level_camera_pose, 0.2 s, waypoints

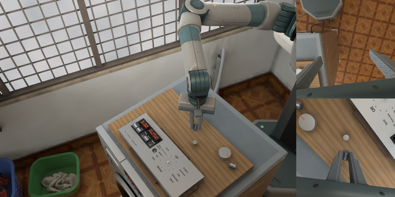R 116 952 653, 1 100 0, -97 1 24, 17. L 523 782 418, 0 100 0, 65 0 -76, 128. Camera 1049, -6 76 65, 100 8 0
R529738413501600500403501524017 L631695355500600500565500424128

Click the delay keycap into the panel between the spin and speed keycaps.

R519738413500600500420500560000
